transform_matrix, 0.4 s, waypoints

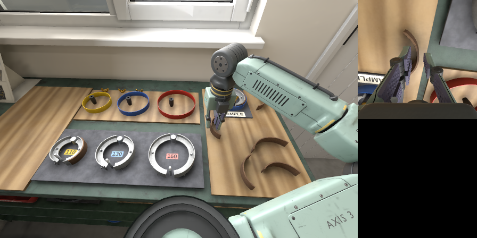R 611 -108 53, 0 0 -100, -14 99 0, 22. Base. Camera 235 3 490, 67 3 -74, 4 -100 0
matrix: -0.991 -0.137 -0.003 0.611 -0.137 0.991 0.002 -0.108 0.003 0.003 -1.000 0.053; gripper: 0.022
base: 0.000 0.000 0.000

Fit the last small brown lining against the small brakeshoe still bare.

matrix: -0.991 -0.137 -0.002 0.611 -0.137 0.991 0.002 -0.108 0.002 0.002 -1.000 0.043; gripper: 0.000
base: 0.000 -0.001 0.000
